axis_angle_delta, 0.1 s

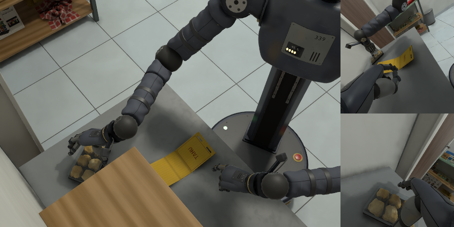R 579 -512 55, 31 -6 -95, 7 -99 9, 96, tips 15 -20 119, 21 107 124, 4 111 123, -13 112 118, -28 109 99. L 467 -55 81, -1 -9 -100, 14 99 -9, 0, tips 32 -78 94, 29 -110 121, 5 -40 64, -10 -38 59, -22 -38 55. Base. Camera 988 -32 1309, -47 -21 -86, -43 90 1

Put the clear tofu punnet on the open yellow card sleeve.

right position: 0.0 0.0 -1.8; rotation: -0.53 -0.82 -0.23 0.3; thumb: 0.0 0.2 0.1; index: 0.0 0.0 -0.1; middle: 0.0 -0.1 0.1; ring: 0.0 -0.2 0.2; little: 0.0 -0.1 0.1
left position: -0.1 0.0 0.0; gripper: 0.0; thumb: 0.0 0.0 0.0; index: 0.0 0.0 0.0; middle: 0.0 0.0 0.0; ring: 0.0 0.1 0.1; little: 0.0 0.0 0.0
base: 0.0 0.0 0.0
